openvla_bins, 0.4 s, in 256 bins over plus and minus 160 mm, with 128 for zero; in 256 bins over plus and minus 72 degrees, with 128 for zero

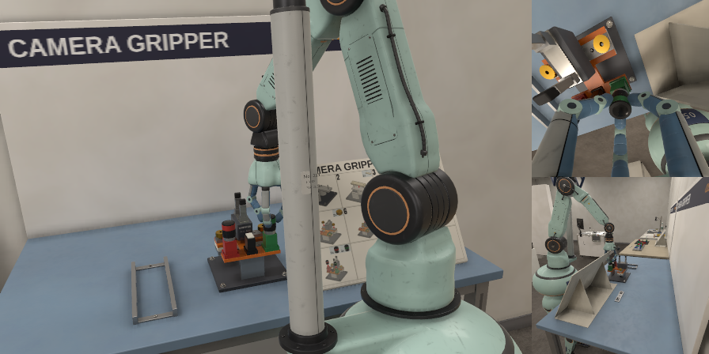R 8 100 1077, 4 96 29, 79 15 -59, 25, tips 0 -20 146, 18 10 146, -18 10 146. Base. Camera 574, -4 -95 -30

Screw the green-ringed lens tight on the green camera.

128 128 128 127 107 121 57 128 112 134 148 138 138 109 140 138 128 128 128
